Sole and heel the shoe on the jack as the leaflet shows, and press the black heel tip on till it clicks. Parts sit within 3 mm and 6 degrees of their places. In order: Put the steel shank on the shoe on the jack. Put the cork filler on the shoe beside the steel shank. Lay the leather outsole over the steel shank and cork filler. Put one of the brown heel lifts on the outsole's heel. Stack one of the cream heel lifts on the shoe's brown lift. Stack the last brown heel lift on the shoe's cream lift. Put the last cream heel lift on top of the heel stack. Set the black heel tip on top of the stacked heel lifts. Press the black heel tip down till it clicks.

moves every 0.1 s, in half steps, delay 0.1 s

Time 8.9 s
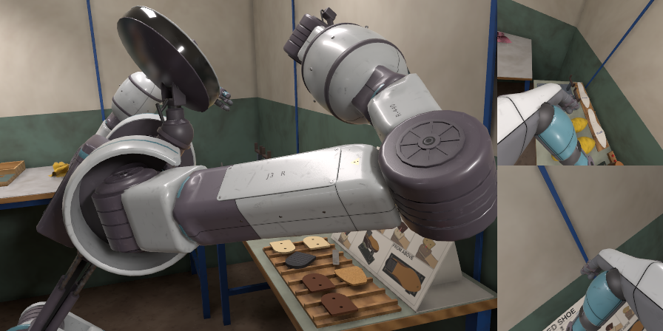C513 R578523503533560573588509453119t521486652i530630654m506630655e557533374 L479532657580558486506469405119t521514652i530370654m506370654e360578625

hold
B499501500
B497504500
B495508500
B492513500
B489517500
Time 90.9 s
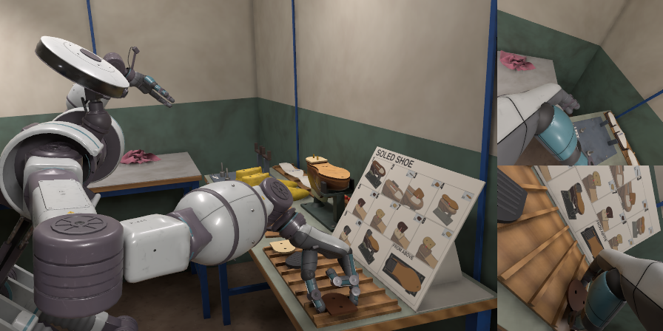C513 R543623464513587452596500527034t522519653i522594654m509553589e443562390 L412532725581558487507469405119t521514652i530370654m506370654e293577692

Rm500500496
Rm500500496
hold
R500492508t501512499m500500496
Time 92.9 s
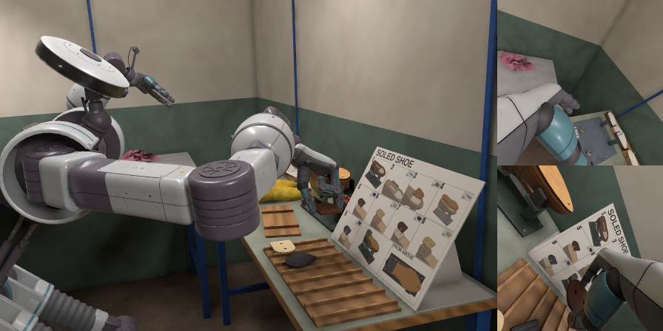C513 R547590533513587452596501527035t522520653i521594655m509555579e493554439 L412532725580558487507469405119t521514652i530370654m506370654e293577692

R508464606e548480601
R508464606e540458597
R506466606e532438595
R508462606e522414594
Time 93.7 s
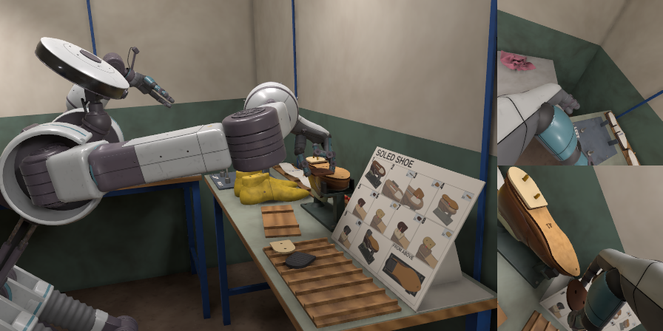C513 R550578573512587452596501527035t522520653i521594655m509555578e504537475 L412532725581558487507469405119t521514652i530370654m506370654e293578692

R506474606e502468602
R506474608e500482608
R508480608e496488608
R510480610e490488606
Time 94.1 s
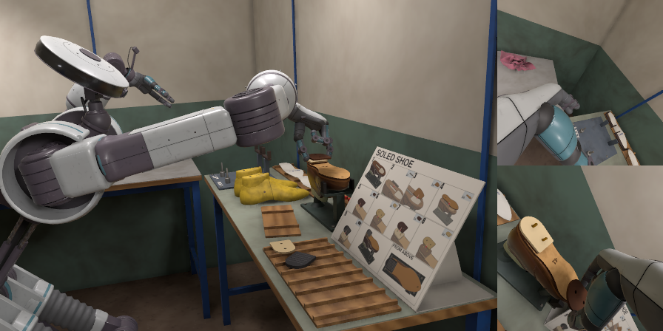C513 R551572595512587452596502527035t522520653i521594655m509555578e504529497 L411532725580558487507469405119t521514652i530370654m506370654e293577691

R508484610e486494608
R506490608e482498612
R506498606e478504608
R508510596e476508596
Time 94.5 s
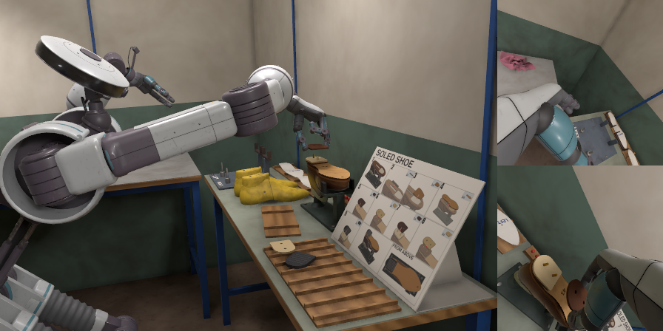C513 R552569618512587452596502527035t522520653i521594655m509555578e501527520 L412532725580558487507469405119t521514652i530370654m506370654e293577691

R507520580
R505530556
R503536532
R502530512
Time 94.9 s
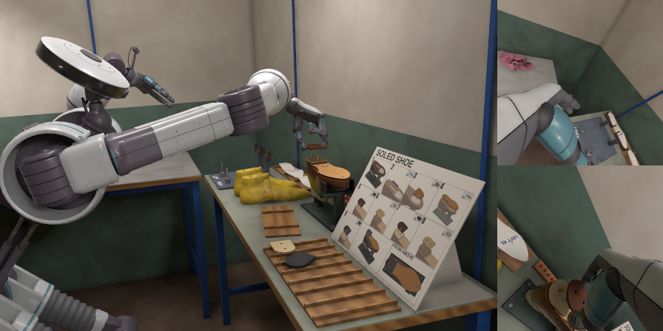C513 R553574633512587452596502527035t522520653i521594655m509555578e497531539 L412532725581558487507469405119t521514652i530370654m506370654e293577692

R502516502
hold
hold
hold
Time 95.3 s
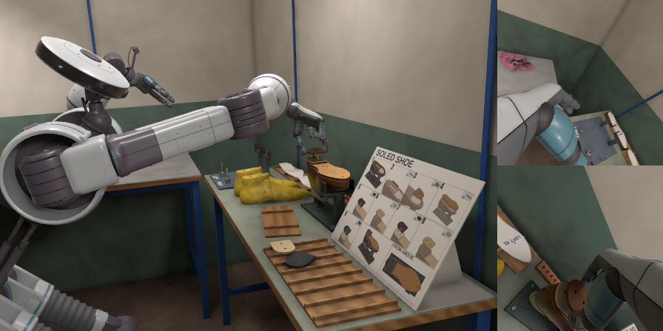C513 R554576634513587452596501527035t522520653i521594655m509555578e497532540 L412532725581558487507469405119t521514652i530370654m506370654e293577692

R502502500
R502506498
R502510498502500498500
R502512498
R502514500
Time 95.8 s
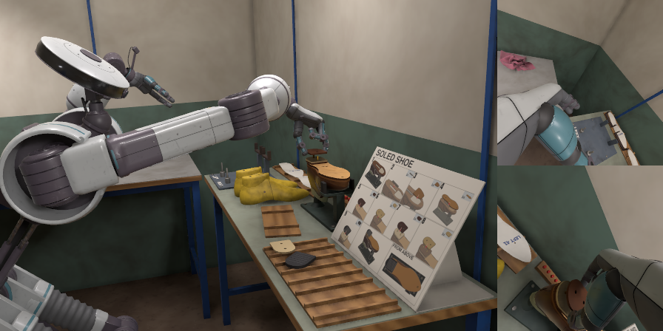C513 R554577633513587453596500527035t522520653i521594655m509555578e497533539 L412532725581558487507469405119t521514652i530370654m506370654e293577692

R502514500
R500512500t500512498
R500510500
R500510500
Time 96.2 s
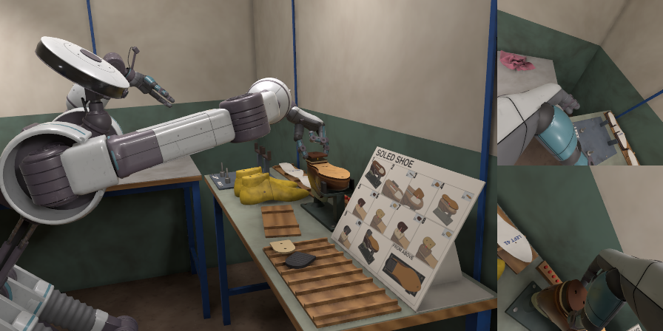C513 R554580633513587453596500527035t522520653i521594655m509555578e498534539 L412532725581558487507469405119t521514652i530370654m506370654e293577692

R500512500
R500512500
R500508500
hold
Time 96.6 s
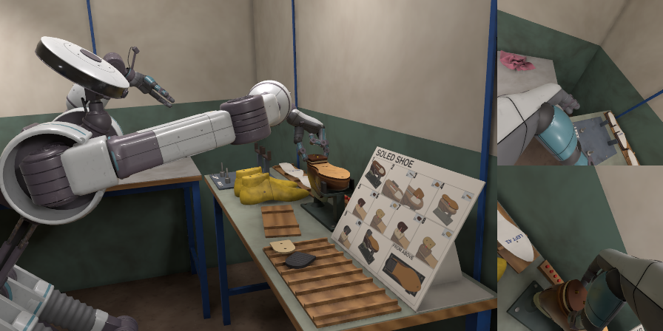C513 R554582633513587453596500527035t522520653i521594655m509555578e498536539 L412532725581558487507469405119t521514652i530370654m506370654e293577692

hold
Rt500510499i501490498
Rt500504500i500496500
Rt500499500i500501500
hold
Rt500499500i500501500
Rt500499500
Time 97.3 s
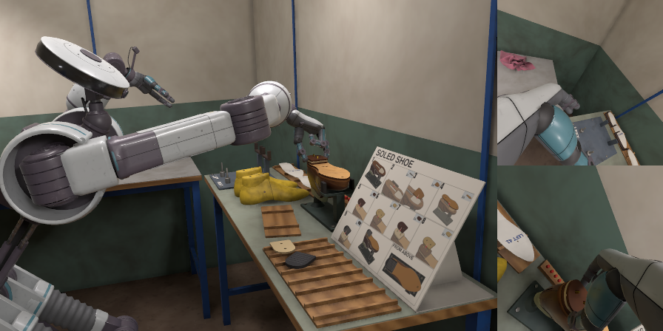C513 R554583633513587453596500527038t521518653i521596655m509555578e498536539 L412532725581558487507469405119t521514652i530370654m506370654e293577692

Rt500497500i500502500
Rt500494500i500507500m500499504
Rt500493500i500509500m500500507
Rt500496500i500506500m500501509
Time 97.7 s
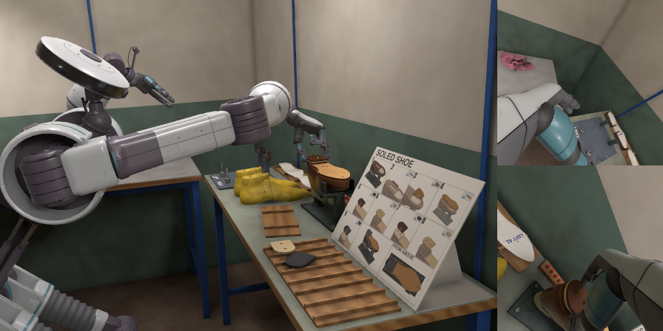C513 R554583633513587453596500527044t521514653i521601655m509555581e498536539 L412532725581558487507469405119t521514652i530370654m506370654e293577692

Rm500500508
Rm500500506
Rm500499505
hold
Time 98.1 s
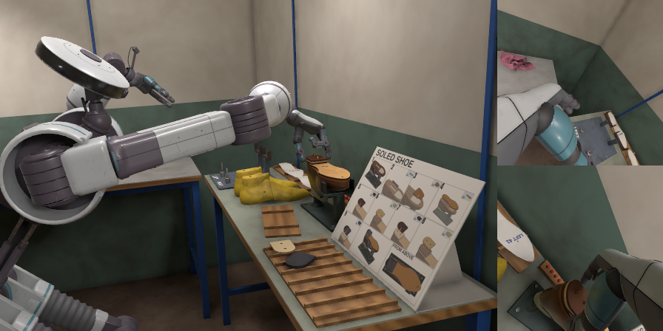C513 R554583633513587453596500527049t521511653i521605655m509555590e498536539 L412532725581558487507469405119t521514652i530370654m506370654e293577692

hold
R498482494500496500500i500501500
R494464488500488500500e506474472
R488454470500476500500e515468438
R481460454500468500500e521470410
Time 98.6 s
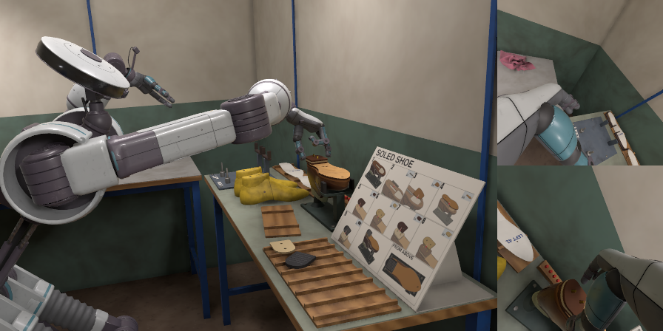C513 R554579632515587453595500531049t521511653i521605655m509554593e499534536 L412532725581558487506469405119t521514652i530370654m506370654e293577692

R479476442500462500500
R479490440500462502500
R479496444500462502500
R479502446500462502500
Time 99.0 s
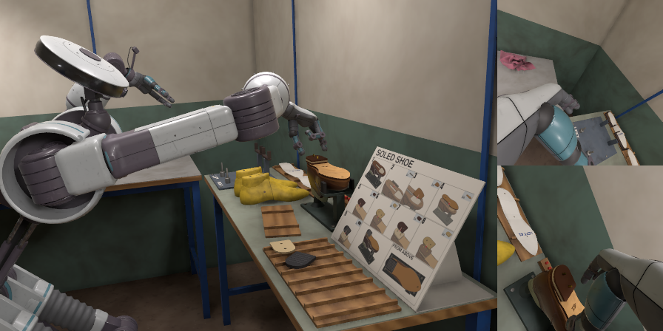C513 R550573622527587458585499553049t521511653i521605655m509554593e503530516 L412532725581558487506469405119t521514652i530370654m506370654e293577691

R477504448500460502500e508508394
R479508448500460502500
R481510450500462502500
R481512452500462502500
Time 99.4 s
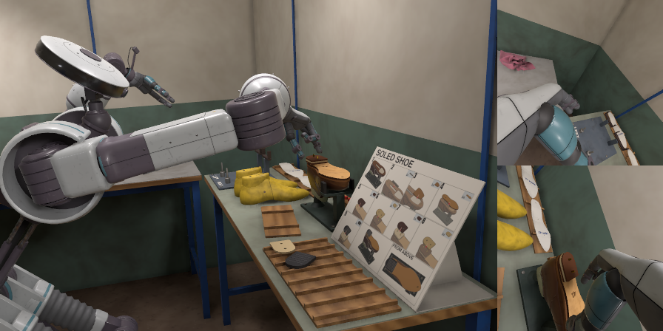C513 R546574612538586467567499574049t521511653i521605655m509554593e505531495 L412532725581558487506469405119t521514652i530370654m506370654e293577691

R481512454500462502500
R483512454500460502500
R483512454500460502500e489522414
R485514454500462502500e485518414
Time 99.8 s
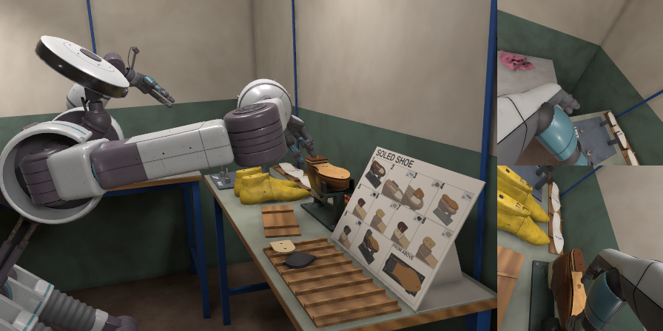C513 R542576602546586480541499591049t521511653i521605655m509554593e504537473 L412532725581558487506469405119t521514652i530370654m506370654e293577692

R485514456500462502500
R485512458502462502500
R485518458500460502500
R487516458500460502500
